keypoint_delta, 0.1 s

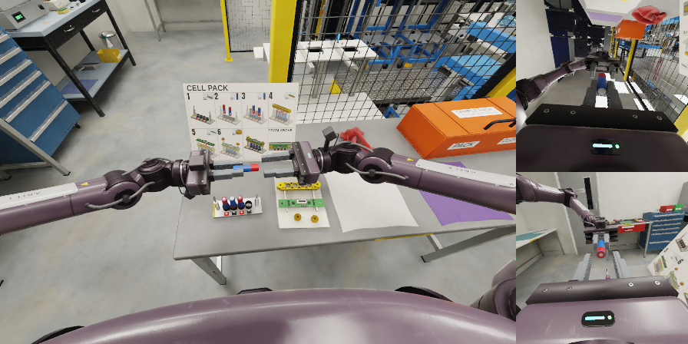R 24 386 312, -99 2 -11, -11 0 99, 40. L -49 386 302, 99 0 10, -10 0 99, 17. Base. Head -6 53. Camera 624, 0 80 60, 100 0 0

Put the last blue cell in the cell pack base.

R514496504500519502501520502 L502496500500514484497514517 B500500500
